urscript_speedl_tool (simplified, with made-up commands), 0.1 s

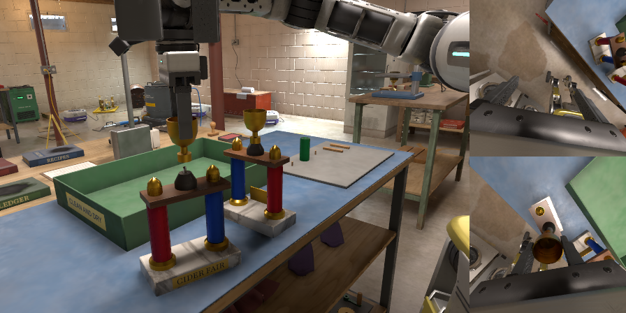R -91 123 558, 0 100 0, -32 0 95, 51. L -34 -17 238, 0 100 0, 19 0 98, 110. Base. Camera 1245, -1 30 95, 100 3 0

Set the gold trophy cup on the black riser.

right: speedl(in_tool([0.001, 0.003, 0.053, 0.00, 0.00, 0.00]), a=5)
right: rq_move(147)
left: speedl(in_tool([0.000, 0.000, 0.000, 0.00, 0.00, 0.00]), a=5)
left: rq_move(0)
set_base([0.000, 0.000, 0.00])
